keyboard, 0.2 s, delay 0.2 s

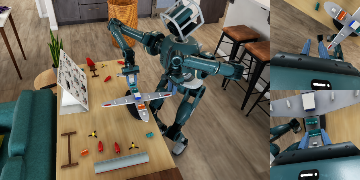R -14 930 1193, 12 93 -34, -94 0 -34, 39. L 207 782 942, -1 100 -1, -49 0 87, 29. Base. Camera 1069, 0 64 77, 100 -1 0

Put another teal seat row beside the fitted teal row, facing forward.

R> d2 f1 s2 x11
